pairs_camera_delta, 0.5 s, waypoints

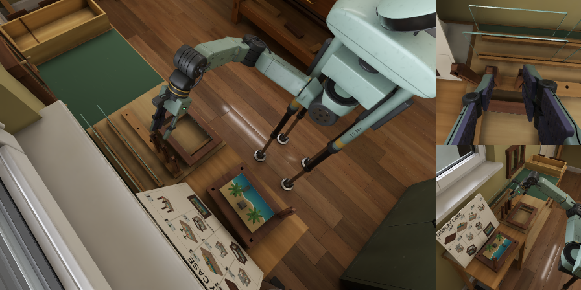R -183 -51 765, -44 71 55, -73 -64 23, 36. Base. Camera 894, 7 -40 -91

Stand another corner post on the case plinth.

position x=-31 y=+1 z=+14 rotation rx=-1.3 ry=+0.8 rz=+5.4 | base forward=+0 left=+0 turn_left=+0.0
